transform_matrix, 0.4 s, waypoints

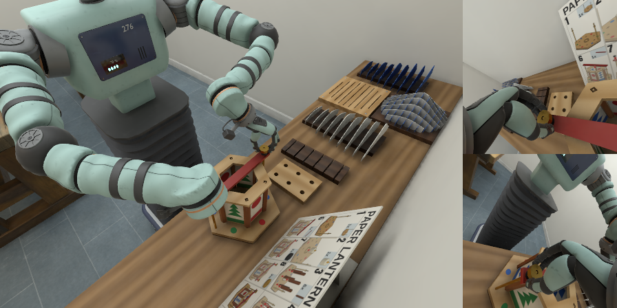R 503 -84 202, 1 3 -100, -79 61 1, 22, tips 12 21 105, 20 56 106, 5 56 106. L 501 135 203, 0 0 -100, -66 -75 0, 22, tips 13 -22 105, 20 -56 106, 5 -57 106. Base. Camera 785 -234 689, -51 44 -74, 70 71 -7
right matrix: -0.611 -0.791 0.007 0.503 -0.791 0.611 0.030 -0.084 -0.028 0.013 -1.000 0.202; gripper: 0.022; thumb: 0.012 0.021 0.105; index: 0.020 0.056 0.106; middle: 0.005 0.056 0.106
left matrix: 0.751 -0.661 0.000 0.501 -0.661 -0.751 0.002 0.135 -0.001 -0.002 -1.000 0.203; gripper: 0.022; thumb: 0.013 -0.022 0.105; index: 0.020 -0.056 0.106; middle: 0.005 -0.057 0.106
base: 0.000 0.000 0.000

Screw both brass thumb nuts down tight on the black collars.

right matrix: -0.672 -0.740 0.009 0.503 -0.740 0.672 0.017 -0.085 -0.019 0.005 -1.000 0.202; gripper: 0.006; thumb: 0.013 0.030 0.102; index: 0.019 0.050 0.104; middle: 0.005 0.053 0.104
left matrix: 0.696 -0.718 -0.002 0.500 -0.718 -0.696 0.003 0.135 -0.003 -0.001 -1.000 0.202; gripper: 0.006; thumb: 0.013 -0.034 0.102; index: 0.019 -0.051 0.104; middle: 0.005 -0.051 0.103
